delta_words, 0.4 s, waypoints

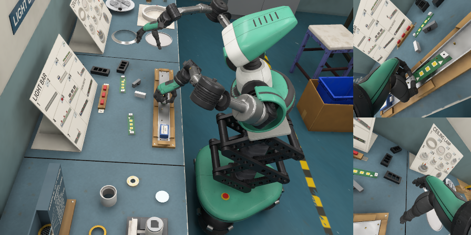R -26 931 1465, 1 100 0, -93 1 36, 96, tips 15 -12 123, 21 106 124, 4 106 125, -13 107 122, -28 104 102. L 68 1046 1160, 0 98 -20, 100 0 0, 4, tips 18 -32 107, 18 -59 108, 6 -45 63, -10 -43 56, -22 -42 51. Base. Camera 1852, 8 69 71, 99 -12 0

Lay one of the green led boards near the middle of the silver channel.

R up 1 near 1 L down 7 tipaway 3 close 4t500489494i503512492r501501500l501501501 B500500500
